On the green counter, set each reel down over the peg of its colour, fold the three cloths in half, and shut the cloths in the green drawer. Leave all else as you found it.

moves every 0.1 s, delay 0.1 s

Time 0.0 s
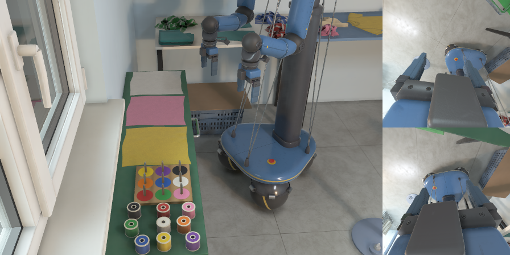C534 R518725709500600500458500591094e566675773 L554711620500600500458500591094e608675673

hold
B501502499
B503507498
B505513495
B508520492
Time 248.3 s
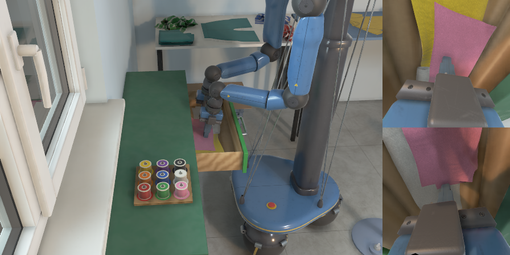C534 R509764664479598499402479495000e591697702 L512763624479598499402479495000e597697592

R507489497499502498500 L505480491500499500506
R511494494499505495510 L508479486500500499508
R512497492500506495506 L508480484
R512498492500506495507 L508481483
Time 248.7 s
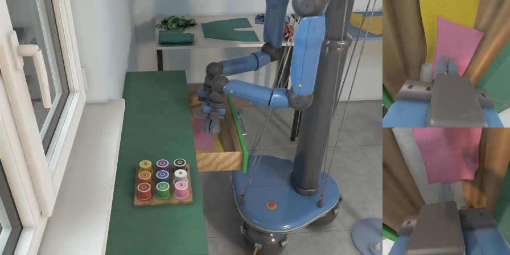C534 R512760662484599499401484500000e591697702 L514754620480598499402480494010e600697591

R513499492499506494500 L509481483500500499505
R513500492499505495500 L511480484500500499507
R511502493500505496500 L513480486
R509504494500506496504 L515481487500500499504
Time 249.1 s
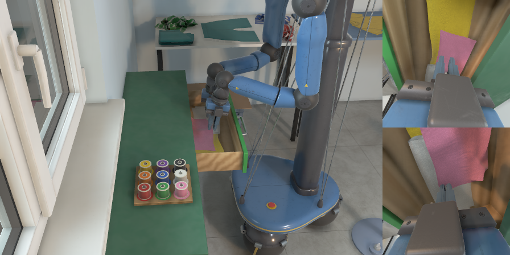C534 R518760659491600500401491508004e590697702 L519746612481598499402481494013e605696590

R508505494500506497500 L515481488
R508505493500506497500 L515482490
R506504494499505498500 L513485492500500499500
R504503496499503498500 L511488493500500499503
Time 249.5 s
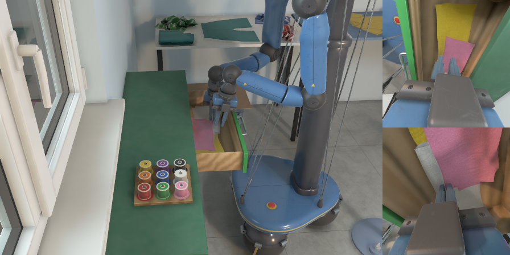C534 R521762656496600500402496517006e589697701 L525738607482598499402482494017e612695589

R503503497500502499500 L507491495
R502501498500502499500 L504495497
R501500499
hold
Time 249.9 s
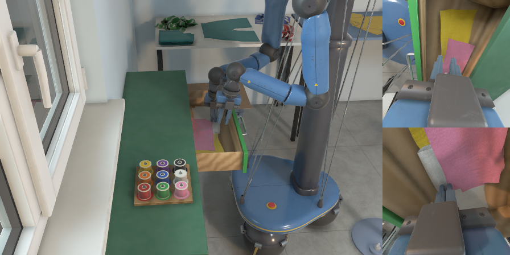C534 R523763655498600500402498521006e589697701 L528734606482598500402482494020e615695589

L500499500
hold
L500500500
hold
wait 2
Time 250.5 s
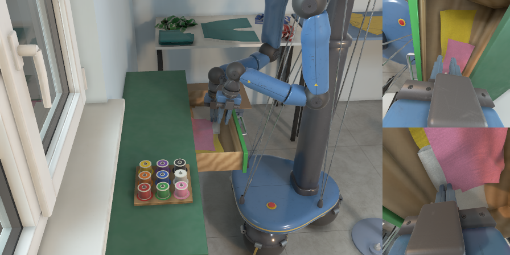C534 R522763655498600500402498521006e589697701 L528734606482598499402482494020e614695589

R500501500
R500504501
R500504501
R500503501
R500502501
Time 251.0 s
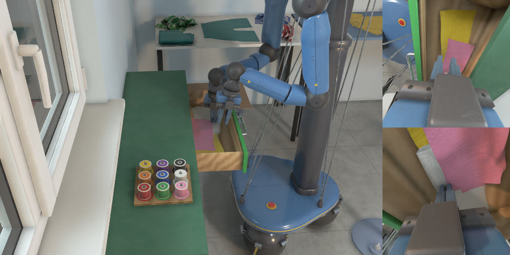C534 R522764655498600500402498521006e589697701 L528734606482598499402482494020e614695589

R500501501
hold
R500501500
hold
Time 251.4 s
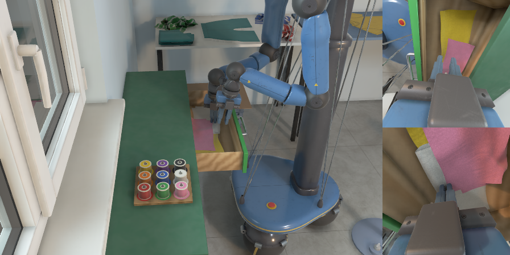C534 R522765655498600500402498520006e589697701 L528734606482598499402482494020e614695589

hold
R500500500
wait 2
R500500500500500500504
R499501500
R498501501500500500508
R497501501
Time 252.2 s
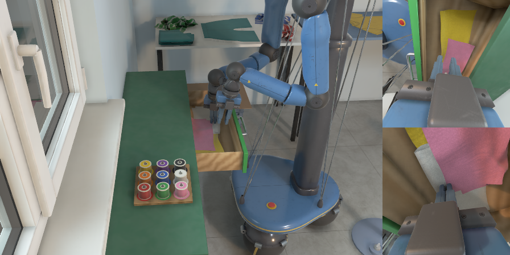C534 R522766655498600500402498520006e588697701 L528734606482598499402482494020e614695589

R498501500500500500512
R498500500
R498501501500500500504
R498501501
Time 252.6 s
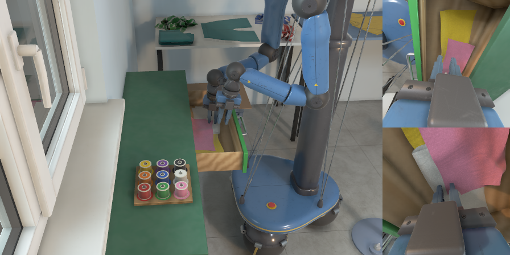C534 R521766655498600500402498520022e588697700 L528734606482598499402482494020e614695589

R499501501
R499502500
hold
hold
hold
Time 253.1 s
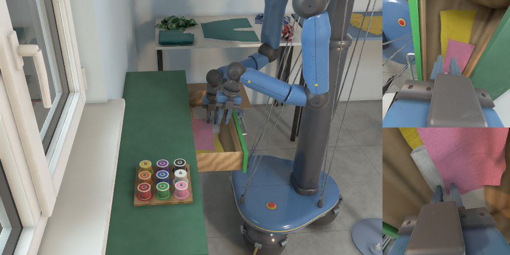C534 R520766655498600500402498520022e587697700 L528734606482598499402482494020e614695589

hold
R500502500500500501504
R499502501
R498501501500500500508
R497501501
R497502501500500500512
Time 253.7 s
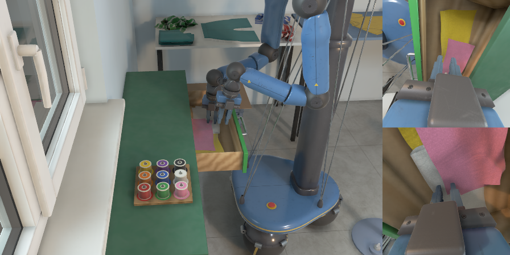C534 R520766656497600500402497521022e587697700 L528734606482598499402482494020e614695589

R498502501
hold
R499501500
hold
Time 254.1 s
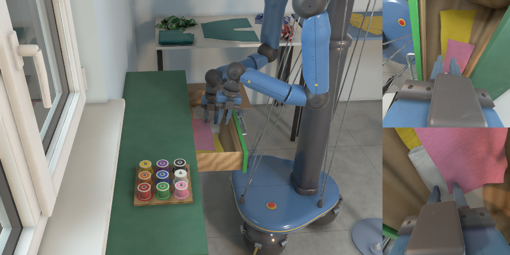C534 R519766656498600500402498521034e587697699 L528734606482598499402482494020e614695589

hold
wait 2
R501501500
R502501500
R503501500
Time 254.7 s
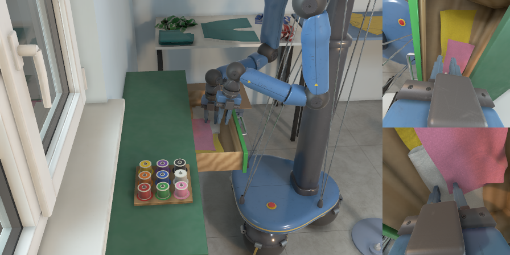C534 R519766656497600500402497521034e587697699 L528734606482598499402482494020e614695589

R504501499
R504501499
R504501499
R504502500
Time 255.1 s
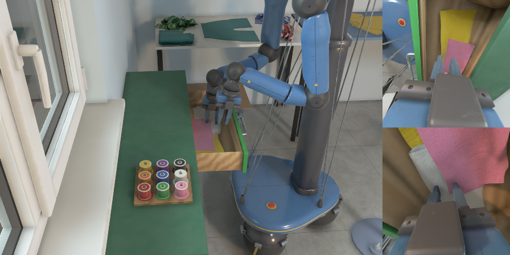C534 R520766655497600500402497521034e588697700 L528734606482598499402482494020e614695589

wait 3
R501500500
R501499500
R501497500
R501495500
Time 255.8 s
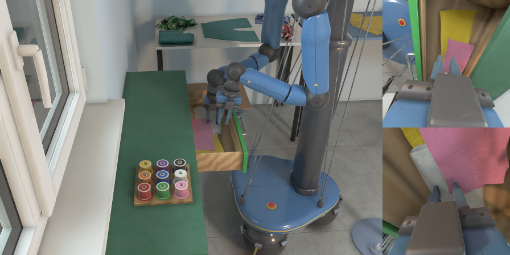C534 R521766655497600500402497521034e588697700 L528734606482598499402482494020e614695589

R501494501
R501494502500500500483
R501496504
R501499505500500500475
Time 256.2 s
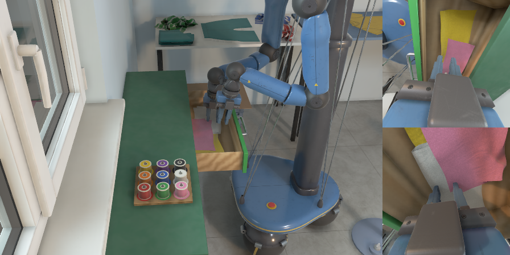C534 R522764656497600500402497520034e589697701 L528734606482598499402482494020e614695589

R502500505
R502500504500500500473
R501500503
R500500502
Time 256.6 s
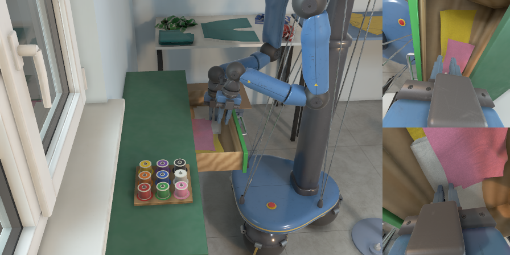C534 R522764658497600500402497521007e590697702 L528734606482598499402482494020e614695589

R500500501
hold
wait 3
R500501500
R500502500
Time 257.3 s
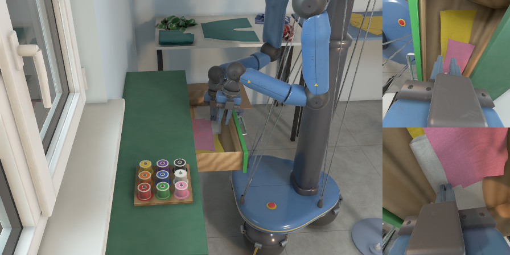C534 R522764658497600500402497521004e590697702 L528734606482598499402482494020e614695589

R500503500
R500504500
R499504500
R499503500
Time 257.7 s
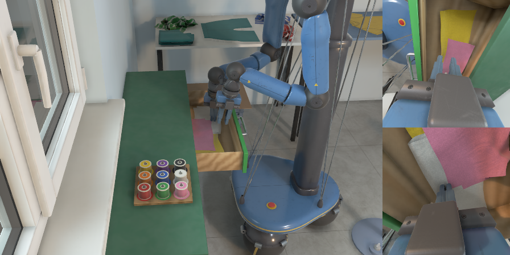C534 R522765658497600500402498521004e590697702 L528734606482598499402482494020e614695589

R500502500
R500502500
hold
hold
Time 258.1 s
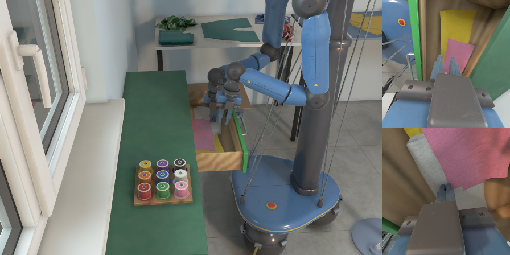C534 R522766658497600500402497521004e590697702 L528734606482598499402482494020e614695589

hold
hold
R500501500
hold
R500502500
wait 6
R500502500500500500505
R499502501
R498502501500500500508
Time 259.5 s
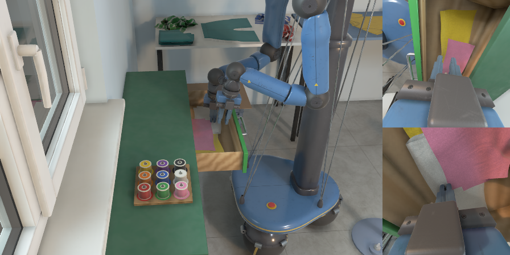C534 R522766658497600500402498521004e590697702 L528734606482598499402482494020e614695589

R497502501
R498502501500500500504
R498501501
R498502501500500500504
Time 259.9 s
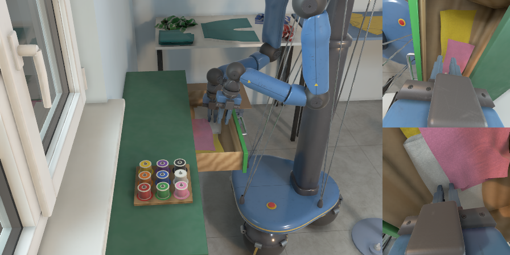C534 R521766659498600500402498521016e589697701 L528734606482598499402482494020e614695589

R497502500
R498502500
hold
R499501500
hold
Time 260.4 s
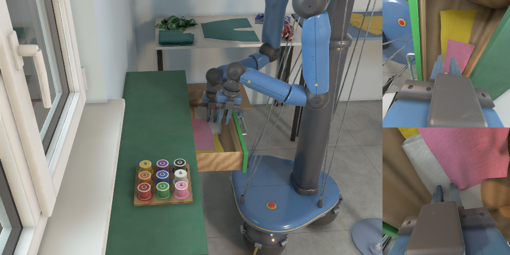C534 R520766659498600500402498521020e589697701 L528734606482598499402482494020e614695589

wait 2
R499501500500500500503
hold
R498502501500500501506
hold
R499502501500500500503
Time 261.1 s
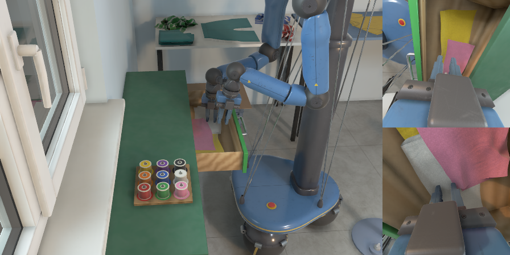C534 R520766659497600500402498521026e589697701 L528734606482598499402482494020e614695589

R498501501
hold
R499502500
hold
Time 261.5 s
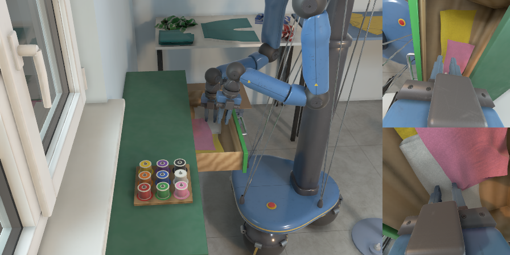C534 R519766659498600500402498521029e588697700 L528734606482598499402482494020e614695589

R500501500
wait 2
R500499500
R500498500
R500496500
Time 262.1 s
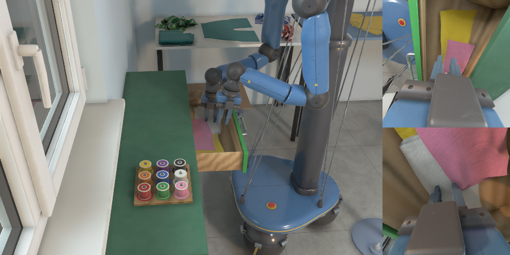C534 R519766659498600500402498521029e588697700 L528734606482598499402482494020e614695589

R500494500
R499492500
R500491500
R500491500
